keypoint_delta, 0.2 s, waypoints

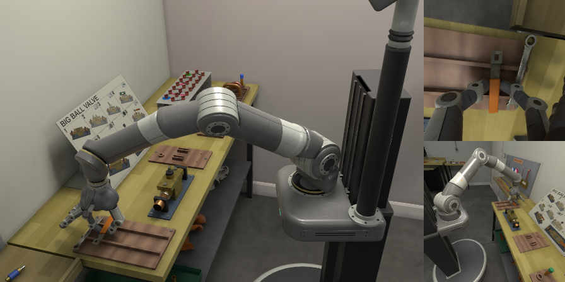R -383 904 975, -8 100 1, -97 -8 21, 17, tips 0 -21 176, 30 125 157, 0 20 179, -30 124 157. Base. Camera 932, -2 52 85, 100 4 0

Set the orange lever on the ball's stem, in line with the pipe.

R500500500483498504517501496t500513494i500494505m500479490r500494505 B500500500
